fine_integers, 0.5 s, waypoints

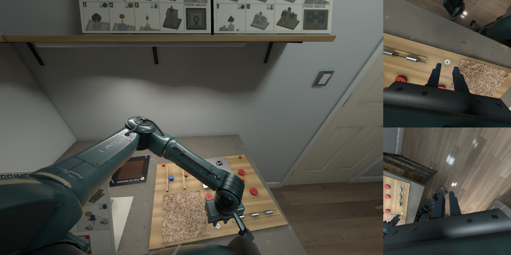R 285 -467 283, 0 -1 -100, -50 -86 1, 12. L 314 -5 62, 0 1 -100, -51 86 1, 29. Base. Camera 112 29 594, 77 27 -58, 33 -94 0
28514,-46750,28326,30243,-8147,72,1182,31385,-547,6188,8223,-30304,-122,2866,0,0,0

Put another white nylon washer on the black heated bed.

28518,-46752,28330,30243,-8149,74,1182,31401,-506,1813,8223,-30305,-124,2866,-16,-24,0
